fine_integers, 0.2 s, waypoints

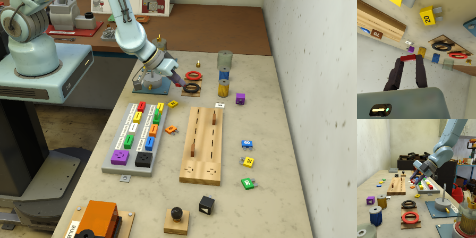R 579 -98 88, 66 8 -74, -54 74 -40, 27. Camera 709 -975 620, -11 79 -61, 99 14 0
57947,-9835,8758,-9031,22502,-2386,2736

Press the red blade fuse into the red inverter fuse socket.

57065,-10432,9451,-10792,21748,-3230,0
